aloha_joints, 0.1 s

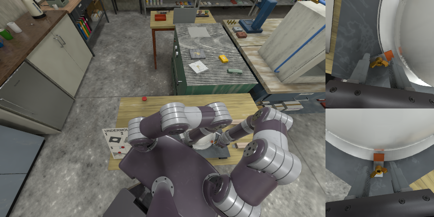R joints 2 52 37 91 35 0 49, 382 -200 80, 0 0 -100, 100 8 0, 42. L joints -48 54 32 106 0 -12 -84, 238 -10 79, 0 0 -100, 74 -68 0, 42. Torso joints 921. Base. Head 34 60. Camera -3 36 943, 41 28 -87, 56 -83 0
[-0.840, 0.946, 0.567, 1.845, -0.004, -0.217, -1.469, 0.45, 0.033, 0.905, 0.641, 1.593, 0.605, 0.000, 0.856, 0.45, 0.921, 0.000, 0.000, 0.000, 0.600, 1.052]

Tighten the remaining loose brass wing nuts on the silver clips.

[-0.838, 0.951, 0.568, 1.836, -0.005, -0.214, -0.963, 0.45, 0.035, 0.909, 0.645, 1.583, 0.354, 0.003, 0.603, 0.45, 0.923, 0.000, 0.000, 0.000, 0.598, 1.052]
